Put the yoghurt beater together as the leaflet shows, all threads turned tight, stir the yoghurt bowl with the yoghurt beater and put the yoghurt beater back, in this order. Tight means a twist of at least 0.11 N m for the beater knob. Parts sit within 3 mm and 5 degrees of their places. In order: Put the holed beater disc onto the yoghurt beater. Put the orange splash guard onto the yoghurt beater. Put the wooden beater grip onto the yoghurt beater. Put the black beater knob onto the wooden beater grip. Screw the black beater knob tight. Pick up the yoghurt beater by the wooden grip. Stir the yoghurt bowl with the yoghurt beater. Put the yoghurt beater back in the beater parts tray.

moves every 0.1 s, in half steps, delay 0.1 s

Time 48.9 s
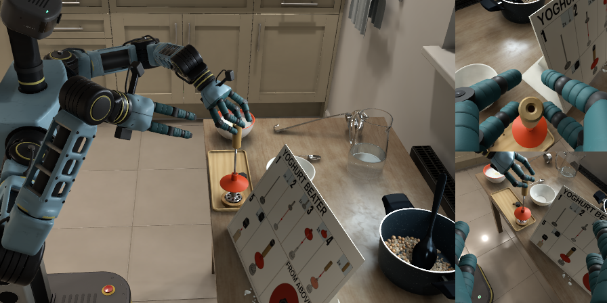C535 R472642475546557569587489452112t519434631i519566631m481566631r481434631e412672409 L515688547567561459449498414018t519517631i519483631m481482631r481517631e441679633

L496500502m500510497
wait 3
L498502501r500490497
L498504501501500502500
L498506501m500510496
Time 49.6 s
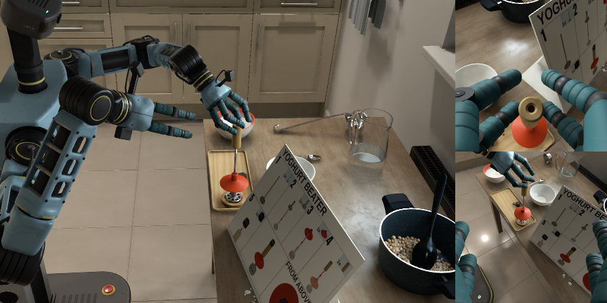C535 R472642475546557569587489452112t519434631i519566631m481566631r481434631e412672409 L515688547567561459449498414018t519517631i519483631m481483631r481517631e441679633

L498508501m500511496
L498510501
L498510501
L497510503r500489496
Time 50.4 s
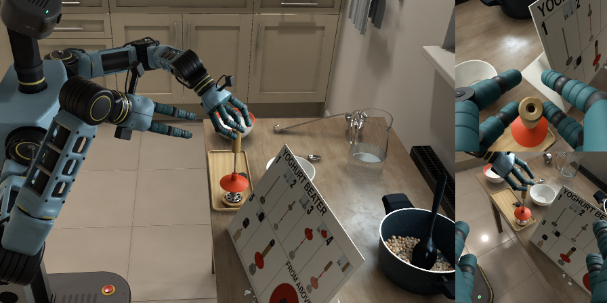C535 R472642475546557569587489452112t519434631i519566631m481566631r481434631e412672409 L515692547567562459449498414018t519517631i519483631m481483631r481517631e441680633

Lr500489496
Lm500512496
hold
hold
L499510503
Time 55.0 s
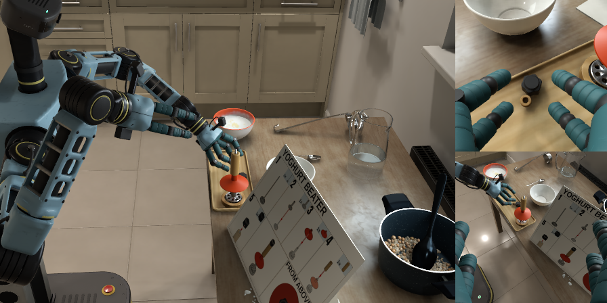C535 R472642475546557569587489452112t519434631i519566631m481566631r481434631e412672409 L512742579572562469460500408037t519527631i519474631m481474631r481526631e418697650

hold
hold
hold
L506504498
L513512495500498500500
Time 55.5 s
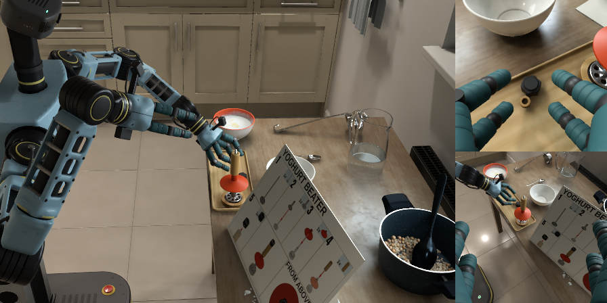C535 R472642475546557569587489452112t519434631i519566631m481566631r481434631e412672409 L512741578572562469460500408037t519527631i519474631m481474631r481526631e418697649

L526522489
L533530486
L536532482
L532530484
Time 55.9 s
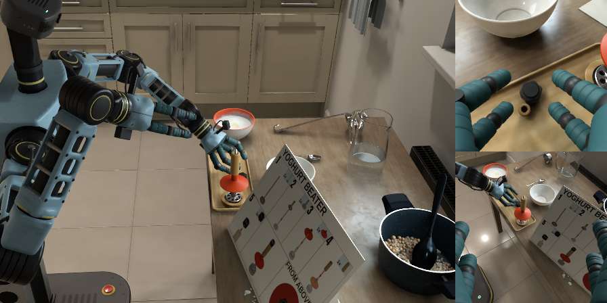C535 R472642475546557568587489451112t519434631i519566631m481566631r481434631e412672409 L516744577573562469461500408037t519527631i519474631m481474631r481526631e422699647

L526524489
L518518492
L511510495
hold
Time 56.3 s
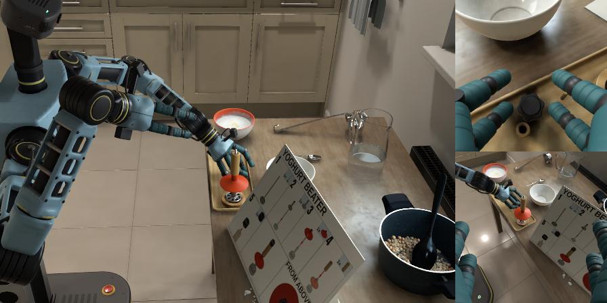C535 R472642475546557568587489452112t519434631i519566631m481566631r481434631e412672409 L521749574573562469461500408037t519527631i519474631m481474631r481526631e425701642

L500500500
Lt500495500i500505500m500504500r500496500
hold
Lt500495500m500504500r500496500
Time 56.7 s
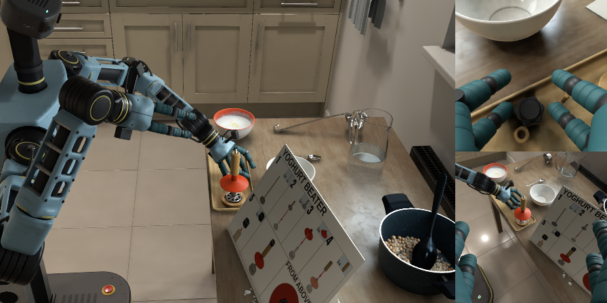C535 R472642475546557569587489452112t519434631i519566631m481566631r481434631e412672409 L522750574573562470461500408035t519526631i519474631m481475631r481525631e426702642

Lt500495500i500504500m500504500r500496500
Li500504500m500504500r500496500
Lt500498499i500503499m500503499r500497499
Lt500497499i500507498m500508498r500492498
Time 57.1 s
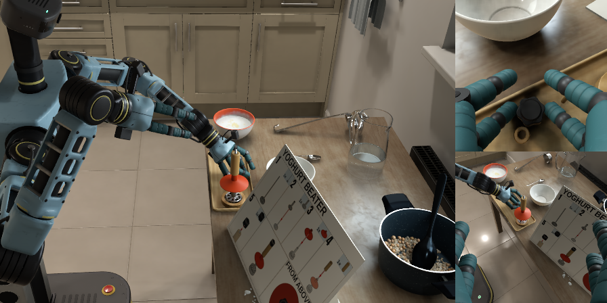C535 R472642475546557569587489452112t519434631i519566631m481566631r481434631e412672409 L522750574573562470461500408023t519519631i519480631m481479631r481521631e426702642

Lt500496498i500507497m500509497r500491497
Lt500495499i500508498m500510497r500490497
Lt500497499i500505499
hold
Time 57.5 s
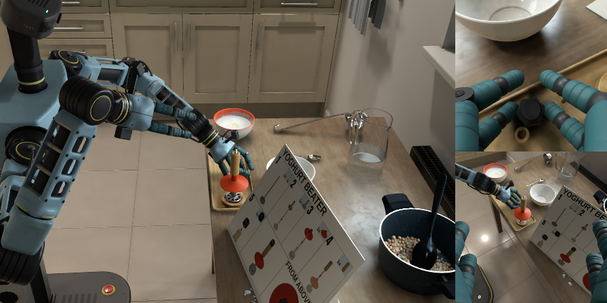C535 R472642475546557569587489452112t519434631i519566631m481566631r481434631e412672409 L522750574573562470461500408012t519515629i519487628m481480631r481520631e426702642

hold
Lt500505502i500493503m500502500r500498500
Lr500497500
Lm500503501
Lt500501501m500504500r500496500
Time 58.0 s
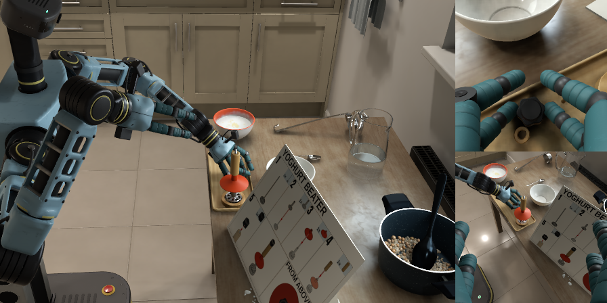C535 R472642475546557569587489452112t519434631i519566631m481566631r481434631e412672409 L522750574573562470461500408016t519517630i519485630m481479631r481521631e426702642

Lm500505500r500495500
Li500499500m500506499
Lr500494499
L498498501m500506499
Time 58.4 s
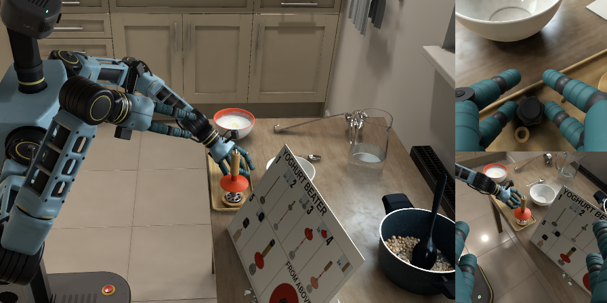C535 R472642475546557569587489452112t519434631i519566631m481566631r481434631e412672409 L522750574573562470461500408020t519518631i519483631m481479632r481521632e426702642

L498490501m500507498r500493498
L498476501
L497450497m500508498
L494424492r500492498
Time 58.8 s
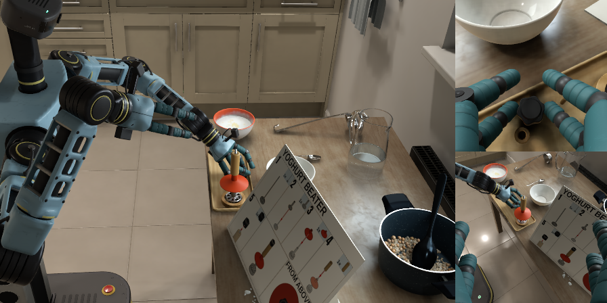C535 R472642475546557569587489452112t519434631i519566631m481566631r481434631e412672409 L522747574573562470461500408020t519518631i519482631m481480632r481520632e426701642

L490404481497502499500m500508497r500492497
L482392468497506499500m500509497r500491497e514454507
L476388458500508500500e517454504
L473388453500510500500m500509497r500490497
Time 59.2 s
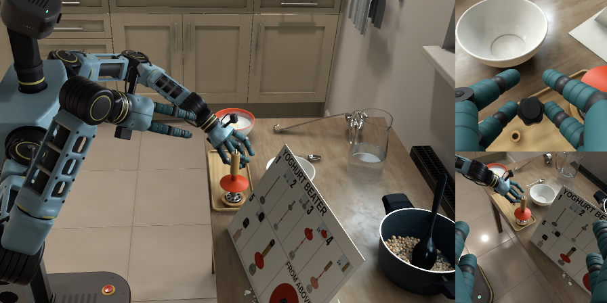C535 R472642475546557569587489452112t519434631i519566631m481566631r481434631e412672409 L520732570572561468460500408020t519518631i519482631m481480632r481520632e427696643

L472390449500510500500
L471390447500510500500m500510497
L470392445500510500500m500510496r500489496
L474400444500510500500
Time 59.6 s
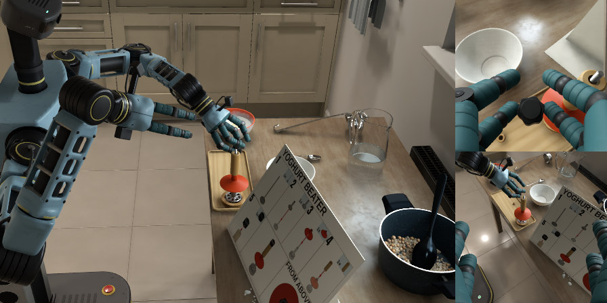C535 R472642475546557569587489452112t519434631i519566631m481566631r481434631e413673409 L515713562571561464455500411020t519518631i519482631m481480632r481520632e431689643

L486422441500508500500m500511496
L498448438500508500500r500489496
L505474446m500512496r500488496
L508492457500504500500
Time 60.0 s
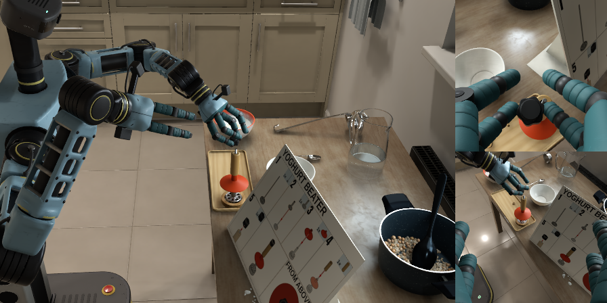C535 R472642475546557568587489451112t519434631i519566631m481566631r481434631e413673409 L513701551569561461450500413020t519518631i519482631m481480631r481520631e436684638

hold
L501500491m500513496r500487496
hold
Lm500514496
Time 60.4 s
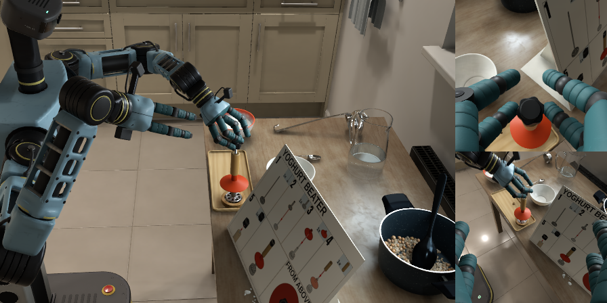C535 R472642475546557569587489452112t519434631i519566631m481566631r481434631e413673409 L514700547568562460449500414020t519518631i519482631m481480631r481520631e440683634

Lr500487495
Lr500486495
Lm500515495
hold
L497500503r500485495
Lm500516495
hold
L499498503
Lm500517494r500484495
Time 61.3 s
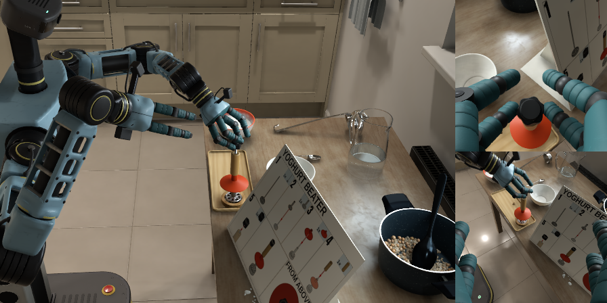C535 R472642475546557569587489452112t519434631i519566631m481566631r481434631e413673409 L515701547568562460449500414020t519518631i519482631m481480632r481520631e440684634

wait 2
L496500502m500517494r500483494
L498502501m500518494
L498506501
L498510501m500518493r500482494
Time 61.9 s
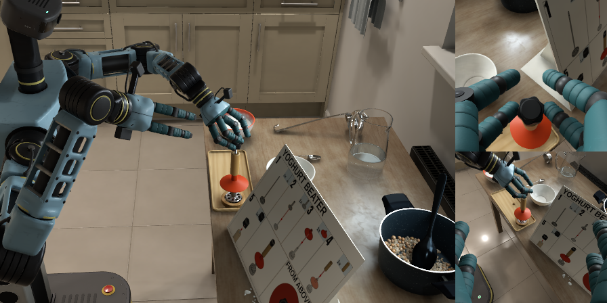C535 R472642475546557569587489452112t519434631i519566631m481566631r481434631e413673409 L515701547568562460449500414020t519518631i519482631m481481632r481520632e440684634

L498512501r500482493
L496512502
L496512502m500519493
L496512502r500481493
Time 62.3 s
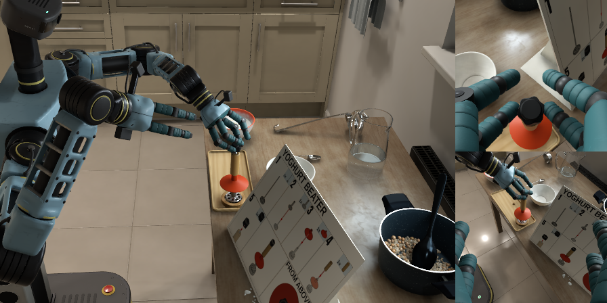C535 R472642475546557569587489452112t519434631i519566631m481566631r481434631e413673409 L515703547568562460449500414020t519518631i519482631m481481631r481520632e440685634

L498510501
hold
Lm500519492r500480492
Lm500520492
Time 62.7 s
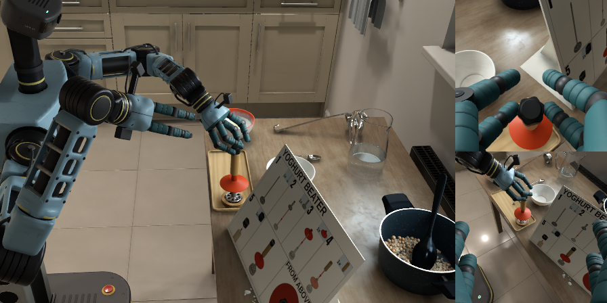C535 R472642475546557569587489452112t519434631i519566631m481566631r481434631e413673409 L515704547568561460449500414020t519518631i519482631m481481631r481520631e439685634

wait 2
Lt500508500i500491500m500511494r500488494
Lm500510494r500490494
Lt500507500m500509495r500491495
L497498503500498500500m500508496r500492496
L497500503504490509500m500506497r500493497
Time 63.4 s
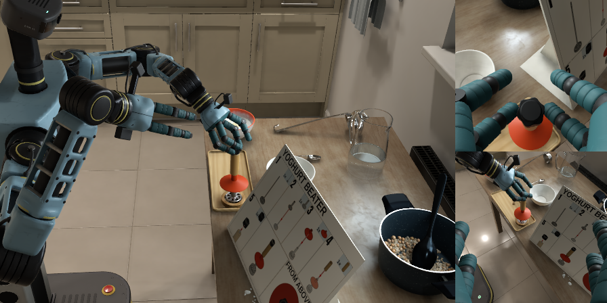C535 R472642475546557569587489452112t519434631i519566631m481566631r481434631e413673409 L515705547568562460449500414036t519526631i519474631m481480630r481520630e439685634

L497504503509482520500m500505497r500494497
L496508502518474536500m500504498r500495498
L492512501521466550500m500504499r500497499
L487514501522456562500m500503500r500498500
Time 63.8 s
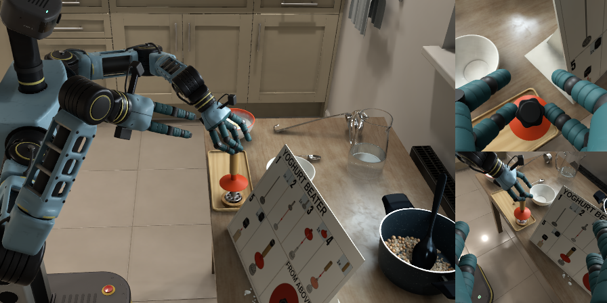C535 R472642475546557568587489451112t519434631i519566631m481566631r481434631e413673409 L514706547563572471459499409038t519527631i519473631m481479629r481520629e442683630

L484512503522446571500m500502500r500499500
L480508500515432576500m500501501r500500501
L479502496508420575500m500500501r500501501
L482498488499406564500r500502501
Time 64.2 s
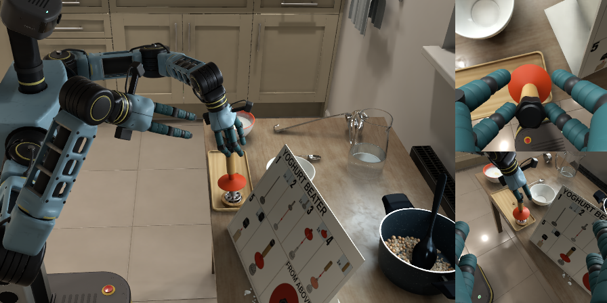C535 R472642475546557568587489451112t519434631i519566631m481566631r481434631e413673409 L512709548532595496491499400038t519527631i519473631m481478630r481521629e450676614

L487494486493394549500m500499501r500503501
L493496483488384533500m500497501r500504501
L500496485489376520500m500496501r500504501
L507498486493372509500
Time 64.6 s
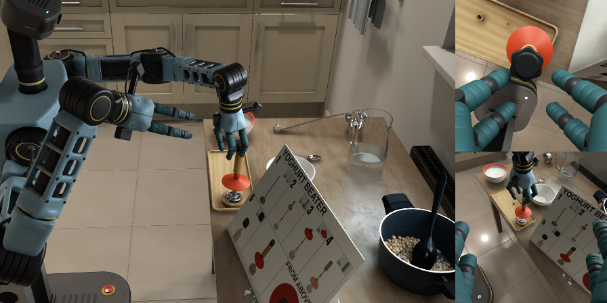C535 R472642475546557568587489451112t519434631i519566631m481566631r481434631e413673409 L509708546503600502552500414038t519527631i519473631m481476631r481524631e453672597

L515498489497368503500
L517498493500366500500
L518498497499366498500m500499500
L518500501499366498500
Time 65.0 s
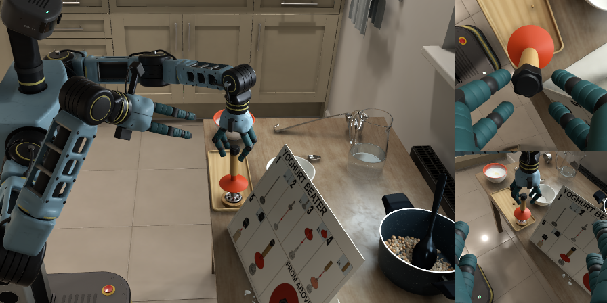C535 R472642475546557569587489451112t519434631i519566631m481566631r481434631e413673409 L512708543499600501597501476038t519527631i519473631m481474631r481526631e453671589

L518500507499366498500
L517498510500366500500
L515498515502366499500
L512498517502366499500
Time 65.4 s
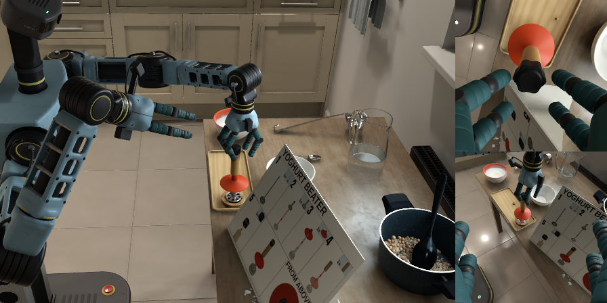C535 R472642475546557568587489452112t519434631i519566631m481566631r481434631e413673409 L516708544499600500586501552038t519527631i519473631m481474631r481526631e452670585

L509500520502366499500
L505500522499364498500
L501500523499364498500
L496500526500366500500
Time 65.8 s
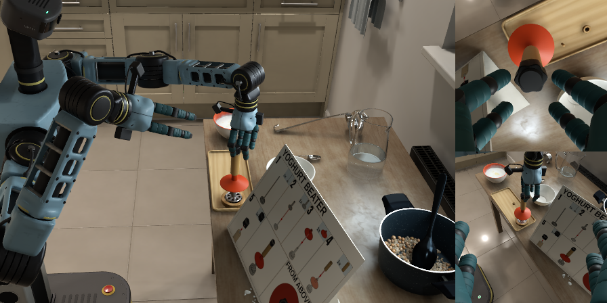C535 R472642475546557569587489452112t519434631i519566631m481566631r481434631e413673409 L518708547500600500523500597038t519527631i519473631m481474631r481526631e452669583

L492498523500370500500
L489498520500388500500
L488498514500412500500t500494500i500506500m500505500r500495500
L491500510498448501500i500510500
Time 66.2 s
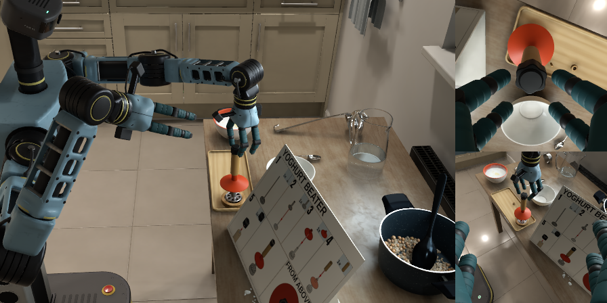C535 R472642475546557569587489452112t519434631i519566631m481566631r481434631e413673409 L517708551500600500452500588037t519527631i519473631m481474631r481526631e453670589

L496500506498474501500t500494500i500505500m500505500r500495500
L497500503t500494500i500505500m500505500r500495500
Lt500499500i500500499m500505500r500495500
Lt500495498i500509497m500507498r500494498
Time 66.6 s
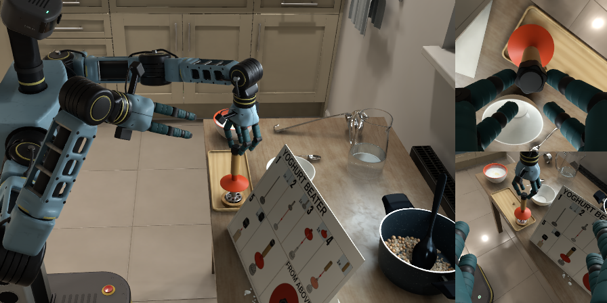C535 R472642475546557569587489452112t519434631i519566631m481566631r481434631e413673409 L517708551500600499438500578026t519520632i519479632m481480631r481520631e453671591

Lt500488495i500521492m500516493r500484493
Lt500483493i500527489m500522490r500478490
Lt500485494i500525490m500516493r500484493
Lt500487495i500522491m500506497r500494497
